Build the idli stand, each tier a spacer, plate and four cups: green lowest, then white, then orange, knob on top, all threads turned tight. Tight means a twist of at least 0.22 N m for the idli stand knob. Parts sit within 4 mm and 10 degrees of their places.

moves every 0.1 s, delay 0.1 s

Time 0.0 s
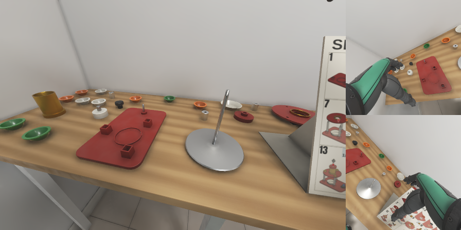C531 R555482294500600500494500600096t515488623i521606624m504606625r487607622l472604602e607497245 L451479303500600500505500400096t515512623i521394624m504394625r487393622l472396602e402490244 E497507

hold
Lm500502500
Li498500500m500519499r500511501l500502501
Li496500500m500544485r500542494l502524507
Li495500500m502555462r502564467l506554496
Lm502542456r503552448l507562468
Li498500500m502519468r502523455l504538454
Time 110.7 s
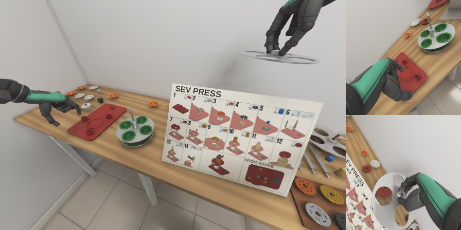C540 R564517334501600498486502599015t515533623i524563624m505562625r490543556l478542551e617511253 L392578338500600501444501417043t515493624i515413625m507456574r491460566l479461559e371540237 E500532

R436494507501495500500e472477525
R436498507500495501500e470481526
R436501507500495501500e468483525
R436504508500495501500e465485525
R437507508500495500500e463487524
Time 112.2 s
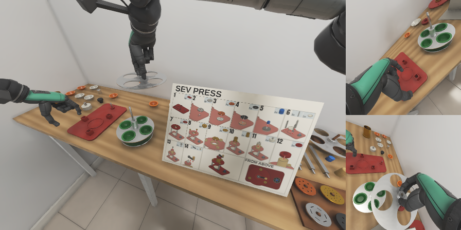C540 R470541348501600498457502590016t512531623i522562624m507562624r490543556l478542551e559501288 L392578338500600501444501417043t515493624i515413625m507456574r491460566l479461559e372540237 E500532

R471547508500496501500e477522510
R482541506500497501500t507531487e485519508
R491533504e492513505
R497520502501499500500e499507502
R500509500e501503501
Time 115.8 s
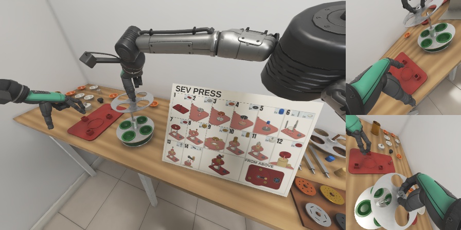C540 R458563351501600499452502588016t515532623i522563625m507562624r490543556l478542551e547511293 L392578338500600501444501417096t515512623i523399626m506394625r491460566l479461559e372540237 E500532

hold
hold
hold
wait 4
Rt506530487
hold
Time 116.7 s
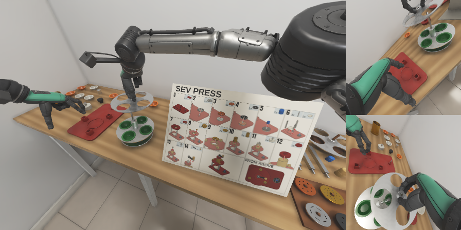C540 R458563351501600499452502588016t515532623i525563624m507562624r490543556l478542551e547511293 L392578338500600501444501417096t515512623i523399626m506394625r491460566l479461559e372540237 E500532

hold
hold
hold
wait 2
R499499490501500501500
R497500481502500502500
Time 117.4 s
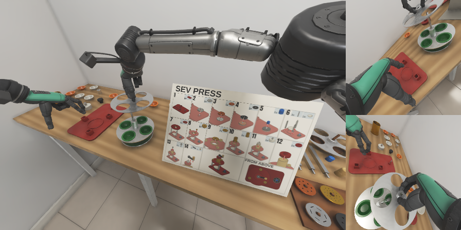C540 R458563351501600499452502588016t516531624i525563624m507561624r490543556l478542551e547511293 L392578338500600501444501417096t515512623i523399626m506394625r491460566l479461559e372540237 E500532

R496502479502500503500
R497504483
R498503490
hold
hold
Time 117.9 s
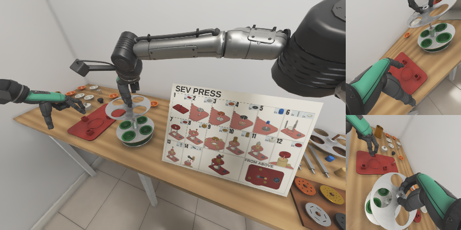C540 R457565343498600501452498588016t516531624i525563624m507561624r490543556l478542551e551509293 L392578338500600501444501417096t515512623i523399626m506394625r491460566l479461559e371540237 E500532

hold
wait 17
Rt506530487i496481493
hold
hold
Rm499488495
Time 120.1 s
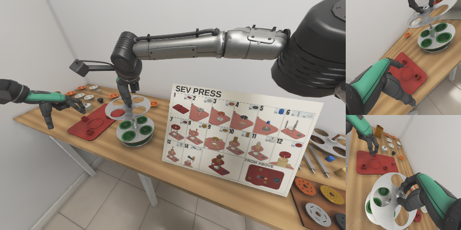C540 R456565343498600501452498588016t517531624i524564625m507561624r490543556l478542551e551509293 L392578338500600501444501417096t515512623i523399626m506394625r491460566l479461559e372540237 E500532

hold
hold
R500501500t502531487
R500503499
R500505499
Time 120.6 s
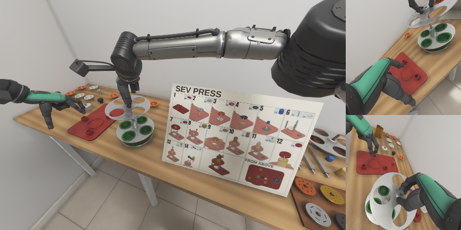C540 R456565343498600501452498588016t519531624i524564625m507560624r490543556l478542551e551510293 L392578338500600501444501417096t515512623i523399626m506394625r491460566l479461559e372540237 E500532

R500506500
R500507500
R500499500t501530487m499489495
hold
R500500500500500500500
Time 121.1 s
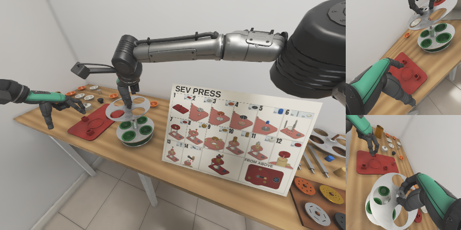C540 R456565343498600501452498588016t518531624i524564625m507560624r490543556l478542551e550510293 L392578338500600501444501417096t515512623i523399626m506394625r491460566l479461559e371540237 E500532

hold
hold
hold
hold
hold
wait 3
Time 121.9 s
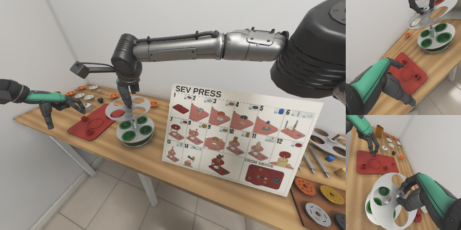C540 R456565343498600501452498588016t517532624i524564625m506561624r490543556l478542551e551510293 L392578338500600501444501417096t515512623i523399626m506394625r491460566l479461559e372540237 E500532

Rt501530487
hold
hold
R500499500
hold
hold
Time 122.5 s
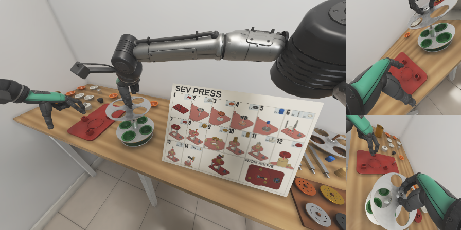C540 R456566343498600501452498588016t515532623i524563625m506561625r490543556l478542551e551510293 L392578338500600501444501417096t515512623i523399626m506394625r491460566l479461559e372540237 E500532

hold
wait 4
R501490501
R502483502500499500500
R504484508500495500500
R507494513500493500500
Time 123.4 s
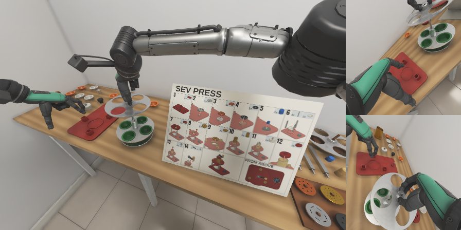C540 R457561343498600501451498587016t515532623i524563625m506561625r490543556l478542551e551509292 L392578338500600501444501417096t515512623i523399626m506394625r491460566l479461559e372540237 E500532

R508503516500492500500t505529488i497481492m499488494
R508508516500493500500
R505506510
R502502504
hold
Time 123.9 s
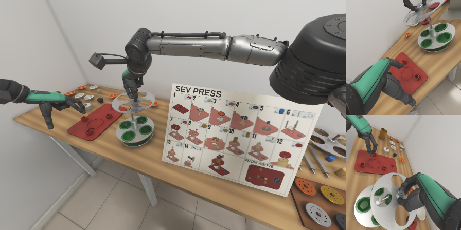C540 R460563350498600500442499581016t515531624i523563625m506561624r490543556l478542551e553514294 L392578338500600501444501417096t515512623i523399626m506394625r491460566l479461559e371540236 E500532

hold
hold
hold
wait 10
Rt503530487m500489495
hold
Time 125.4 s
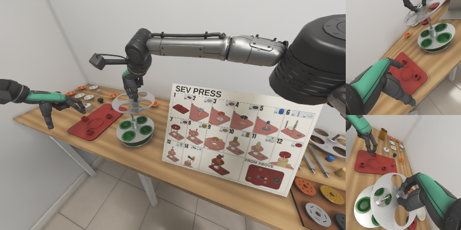C540 R460563350498600501442498581016t515531624i523563625m506561624r490543556l478542551e553514294 L392578338500600501444501417096t515512623i523399626m506394625r491460566l479461559e372540237 E500532

hold
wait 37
Ri497480491
hold
hold
hold
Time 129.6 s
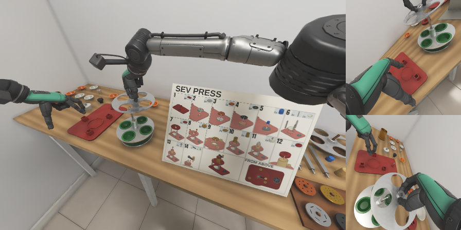C540 R460563350498600501442498581016t515531624i523563624m506561624r490543556l478542551e553514294 L392578338500600501444501417096t515512623i523399626m506394625r491460566l479461559e372540237 E500532

hold
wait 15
R496499491
R492500482e499492497
R491502480
R493503484
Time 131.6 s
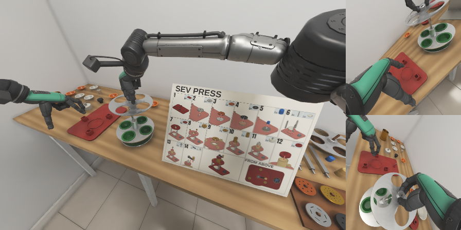C540 R458564346498600501442498581016t515531624i523563624m506561624r490543556l478542551e553513294 L392578338500600501444501417096t515512623i523399626m506394625r491460566l479461559e371540237 E500532

R496503491
hold
hold
hold
hold
hold
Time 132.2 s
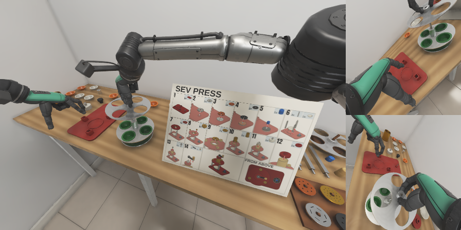C540 R456565343498600501442498581016t515531624i523563624m506561624r490543556l478542551e553512293 L392578338500600501444501417096t515512623i523399626m506394625r491460566l479461559e372540237 E500532

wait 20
R500500500
R500503500
R501505500
R501505499
R501505499
R500504499
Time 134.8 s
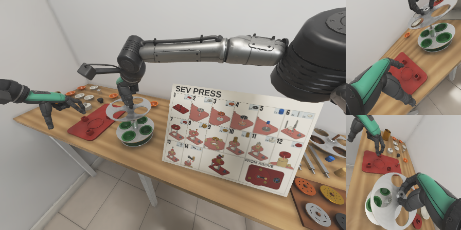C540 R456566343498600501442498581016t515531624i523563624m506561624r490543556l478542551e553512294 L392578338500600501444501417096t515512623i523399626m506394625r491460566l479461559e372540237 E500532

hold
hold
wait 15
R500507500
R501516500
R501521500
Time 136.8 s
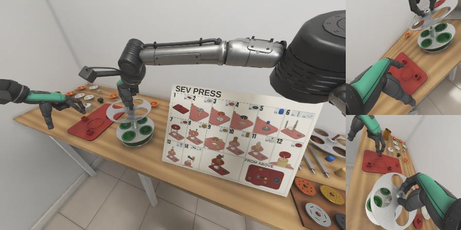C540 R456569343498600501442498581016t515531624i523563624m506561624r490543556l478542551e553513294 L392578338500600501444501417096t515512623i523399626m506394625r491460566l479461559e372540237 E500532

R500521500e499507502
R500522500e498507502
R500521500e498507502
R501518500e499507502
R501513500e501505501
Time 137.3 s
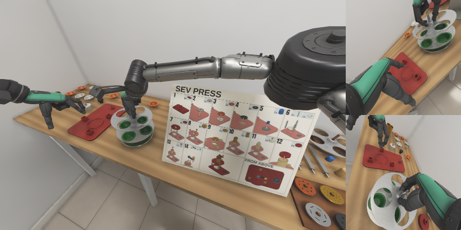C540 R456580343498600501442498581016t515531624i523563624m506561624r490543556l478542551e552518295 L392578338500600501444501417096t515512623i523399626m506394625r491460566l479461559e372540237 E500532

R501507500e501504501
Re500500500
hold
R500499500
hold
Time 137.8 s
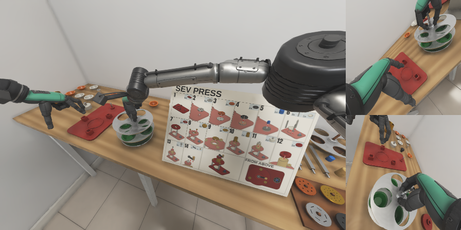C540 R457584343498600501442498581016t515531624i523563624m506561624r490543556l478542551e552518296 L392578338500600501444501417096t515512623i523399626m506394625r491460566l479461559e372540237 E500532

hold
hold
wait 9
Rt504529488i498481492m499489495
hold
hold
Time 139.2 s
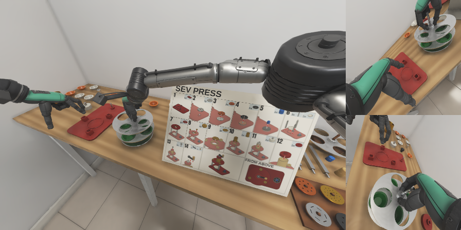C540 R457584343498600501442498581016t515531624i523563624m505561624r490543556l478542551e552518296 L392578338500600501444501417096t515512623i523399626m506394625r491460566l479461559e372540237 E500532

hold
hold
hold
hold
hold
hold
hold
hold
hold
hold
hold
hold
hold
hold
Rm500490496
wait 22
R501499500500499500500t502526490i498482493m501491496 Lt500495501i500498499m500501500
R501500500500497500500t501512496i499492497m500496498 Lt500489501i500504500m500507500
Rt500499500i499500500m499500500 Lt500484501i500509499m500512500
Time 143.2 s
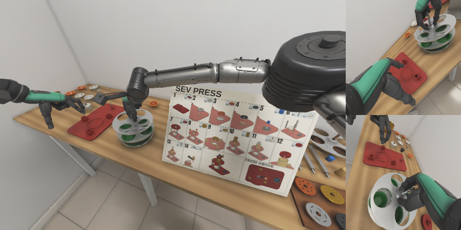C540 R457584343498600501441498581016t515531624i524563624m506561625r490543556l478542551e552519296 L392578338500600501444501417096t515509624i523400626m506394625r491460566l479461559e372540237 E500532

Ri499501500m499501500 Lt500487500i501506499m500512500
Rt500499500i500502500m500502500 Lt500495500i501504498m500512500
R500498500t500499500i500502500m500502500 Lt500496500m500505500
R500490500500501500500t500497500i500504500m500504500 Li500504500m500505500
R501481500500502500500t500489500i500510500m500511500r500498504l501498502 Lt500497500i500501500m500501500
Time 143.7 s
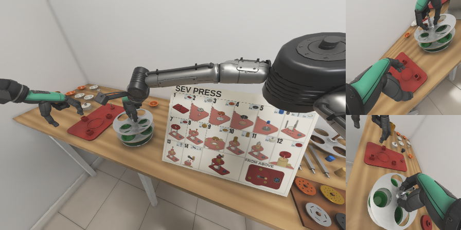C540 R457583343498600501440498580021t515528624i523566624m505563625r490543556l478542551e553519296 L392578338500600501444501417070t515495624i524409625m506410625r491460566l479461559e371540237 E500532

R504473504500500500500t500485501i500516501m501516501r500499504l500499503 Lt500496500i500501500m500502500r500500499l500500499
R509469508500497500500t500482501i500519501m501519501r500498507l501498506 Lt499500500i500502500m500502500r499500500l501500500
R518465516500494500500t500487500m501514500l500499504 Lt500498500i500502500
R527463522500492500500i500506500m501508500r500500504e519494497 Lt500502500i500503500l500500501
R536463526500490500500i501500500r500500502l500500502
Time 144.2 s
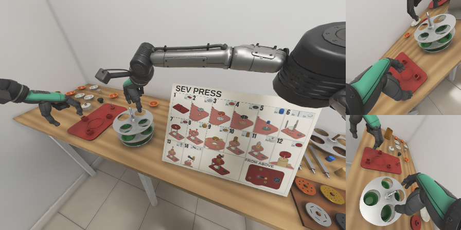C540 R462568348498600501436498577063t515509625i523588626m506585625r490540563l478540556e556516295 L392578338500600501444501417064t515492624i524412625m506413625r490460566l479461559e372540237 E500532

R544464527500487500500i500499500r500500502 Li500501500
R551471526499486500500i500499500r500500502
R556476524500485500500r500500502l501500501
R559483520500484499500l501500501e527510496
R562487516500484499500e526509495
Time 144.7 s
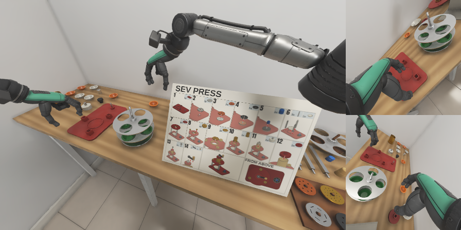C540 R486553361497600500420498560065t515507624i524587626m506586626r490541566l479539559e570518294 L392578338500600501444501417065t515493624i524413625m506413625r490460566l478461560e372540237 E500532

R563492510500484500500e527507493
R564498506500485500500
R565501501501486499500
R565508497500487499500
R563509494500488499500
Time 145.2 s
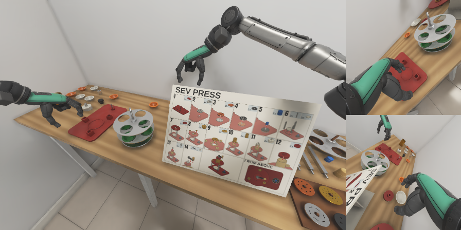C540 R520552365498600499407498536065t515507624i524587626m506586626r490541566l479539559e585524291 L392579338500600501444501417065t515493624i524413625m506413625r490460566l478461560e372540237 E500532

R563512492500489499500e527509487
R562515489500490499500e528509483
R561517486500491499500e527510483
R559519484500492500500e526511481
R558523483499493500500e524512480
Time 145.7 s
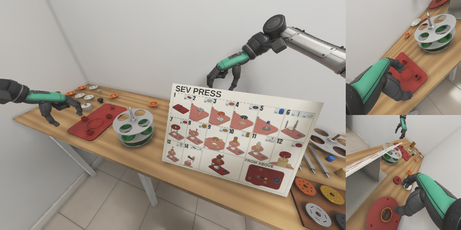C540 R552558359498600500402498518065t515507624i524587626m506586626r490541566l479539559e600529282 L392578338500600501444501417065t515493624i524413625m506413625r490460566l478461560e371540236 E500532

R557525482499495499500e523511478
R555529481499496499500e521512479
R553529481500496499500e520510476
R552532480500497500500
R550536480500498500500
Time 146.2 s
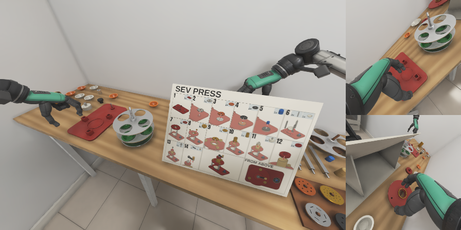C540 R581572349498600499400498510065t515507624i524587626m506586626r490541566l479539559e612535271 L392578338500600501444501417065t515493624i524413625m506413625r490460566l478461560e371540237 E500532

R546539481
R538542484
R529541487
R517534492
R509525496500500499500
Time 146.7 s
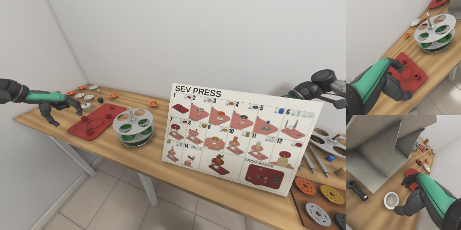C540 R601593341497600499400497508065t515507624i524587626m506586626r490541566l479539559e618542261 L392578338500600501444501417065t515493624i524413625m506413625r490460566l478461560e371540237 E500532

R503514499
hold
hold
hold
hold
R499507500
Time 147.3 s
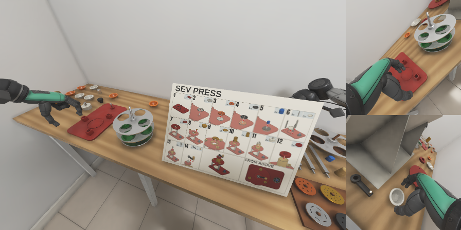C540 R602598340498600499400498508065t515507624i524587626m506586626r490541566l479539559e618544261 L392578338500600501444501417065t515493624i524413625m506413625r490460566l478461560e371540237 E500532

R499515499
R499517499e499502502
R500514500
R500507500
hold
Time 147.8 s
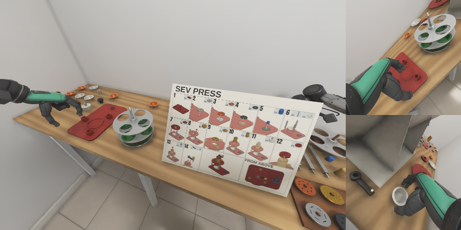C540 R602604340498600499400498508065t515507624i524587626m506586626r490541566l479539559e618545261 L392578338500600501444501417065t515493624i524413625m506413625r490460566l478461560e371540237 E500532

hold
hold
R500500500500501500500t500506500i500495500m500495500
R501500500500502500500i500490500
R501500500i500490500m500495500
Rt500504500i500495500m500495500
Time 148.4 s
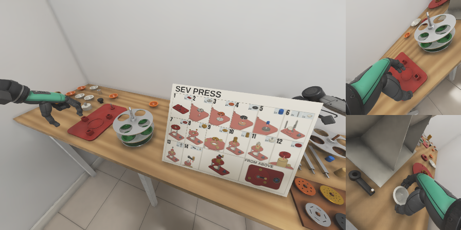C540 R602605340498600499401498510056t515511624i524581626m506582626r490541566l479539559e618545261 L392578338500600501444501417065t515493624i524413625m506413625r490460566l478461560e371540237 E500532

Rt501500500i500502500m500495500
Rt501503500i500499499m500499499r500500499
Rr500500497l500500499
R500498500t500505500i500497500l500500498
R500489500m500499500r500500497
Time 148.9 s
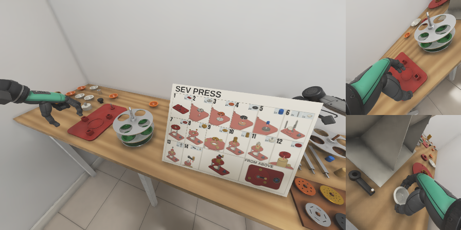C540 R602605340498600499401498510054t515511624i524579625m506580625r490541565l479540558e618545261 L392578338500600501444501417065t515493624i524413625m506413625r490460566l478461560e371540237 E500532

R499478500500499500500
R498463501500502500500
R496452501500506499500
R494443502500510500500
R490439501499512500500e504483492
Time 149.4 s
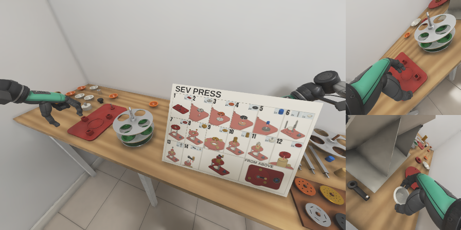C540 R601588341499600499401499515053t515512624i524579626m506581625r490540563l479539557e619542259 L392578338500600501444501417065t515493624i524413625m506413625r490460566l478461560e371540237 E500532

R485438500499513500500e504481491
R481439498500514500500
R477442496500514500500
R474441494500513500500t499503500l500500499
R472444491500513500500
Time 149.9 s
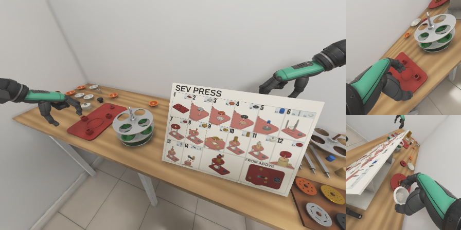C540 R592557340499600499408500538053t515512624i524579626m506581625r490540563l479539557e621533255 L392577338500600501444501417065t515493624i524413625m506413625r490460566l478461560e371540236 E500532

R470446490500512500500
R470451489500510500500
R473457488500508501500
R479468490500506501500e497488502
R485478492500504500500
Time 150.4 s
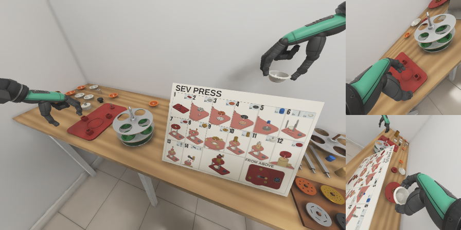C540 R577531335500600500416500555053t514512624i524579626m506581625r490540562l478540556e620527256 L392578338500600501444501417065t515493624i524413625m506413625r490460566l478461560e372540236 E500532

R492489496
R497496499499501500500
hold
R500500500
hold
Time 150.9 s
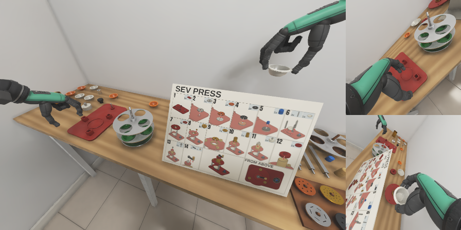C540 R574528334500600499418501557053t514512624i524579626m506581625r490540562l478540556e619524257 L392578338500600501444501417065t515493624i524413625m506413625r490460566l478461560e371540237 E500532

B500503497
B500509493
B500516487
B500523482
B500530477
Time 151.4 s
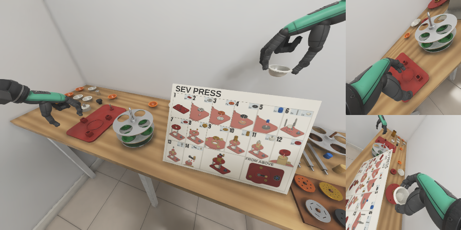C540 R574528334500600499418500557053t514512624i524579626m506581625r490540562l478540556e619525258 L392578338500600501444501417065t515493624i524413625m506413625r490460566l478461560e372540236 E500532

B501536472
B501541467
Rt501503500 B501546463
B501550459
B502554456
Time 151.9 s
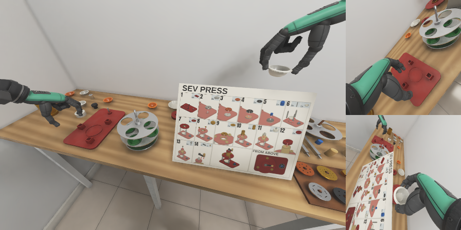C540 R574528334500600499418500557053t514512624i524579626m506581625r490540562l478540556e621525258 L392578338500600501444501417065t515493624i524413625m506413625r490460566l478461560e373540235 E500532

B503558454
B503561452
B503562450
B502563449
B502564448
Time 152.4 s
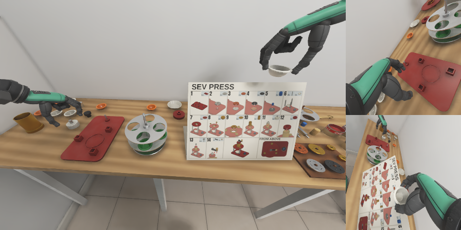C540 R574528334500600499418500557053t515512624i524579626m506580625r490540562l478540556e622525259 L392578338500600501444501417065t515493624i524413625m506413625r490460566l478461560e375540234 E500532

B502564448
B503563450
B503561452
B502558453
B502555455
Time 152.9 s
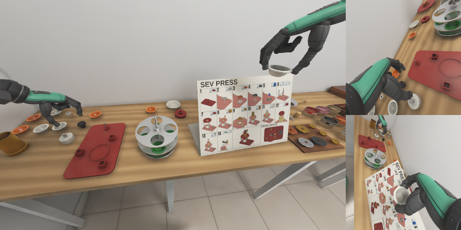C540 R574528334500600499418500557053t515512624i524579626m506580625r490540562l478540556e622525259 L392578338500600501444501417065t515493624i524413625m506413625r490460566l478461560e375540235 E500532

B502551459
B501547463
R501500501 B501542466
B501537470
B501530475
